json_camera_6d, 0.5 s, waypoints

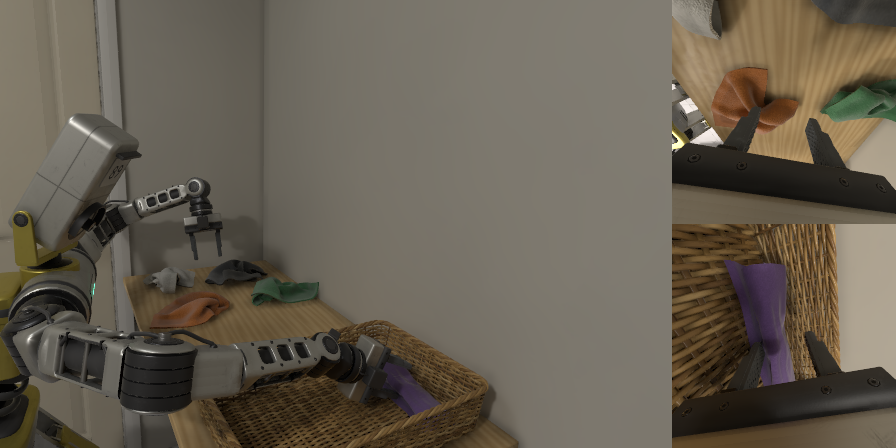R 124 310 894, 74 39 55, 43 -90 6, 54. L -393 94 1375, 17 98 -8, 96 -14 26, 60. Base. Camera 532, 4 -98 -21
{"right": {"position": [0.124, 0.310, 0.894], "rotation": [-0.514, -0.194, 0.836, 0.433, -0.900, 0.057], "gripper": 0.054}, "left": {"position": [-0.393, 0.094, 1.375], "rotation": [-0.244, 0.116, 0.963, 0.955, -0.143, 0.259], "gripper": 0.060}, "base": [0.000, 0.000, 0.000]}

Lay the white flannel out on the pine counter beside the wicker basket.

{"right": {"position": [0.099, 0.293, 0.876], "rotation": [-0.514, -0.195, 0.835, 0.433, -0.900, 0.056], "gripper": 0.054}, "left": {"position": [-0.420, 0.086, 1.400], "rotation": [0.051, -0.043, 0.998, 0.995, -0.086, -0.054], "gripper": 0.040}, "base": [0.000, 0.000, 0.000]}
